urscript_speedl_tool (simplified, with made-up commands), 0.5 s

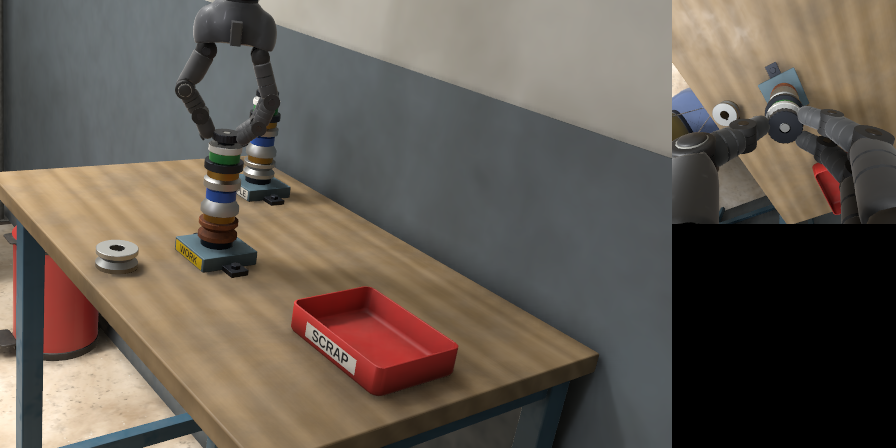R -114 296 1131, 0 100 0, 99 0 13, 29, tips 0 -27 176, 15 24 177, -15 24 178. Camera 497, 5 35 94, 99 -14 0

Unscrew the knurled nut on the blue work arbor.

speedl(in_tool([0.001, -0.002, 0.000, 0.00, 0.00, 0.50]), a=5)
rq_move(195)
set_thumb([0.000, -0.040, 0.012])
set_index([0.000, 0.033, 0.008])
set_middle([0.000, 0.036, 0.009])
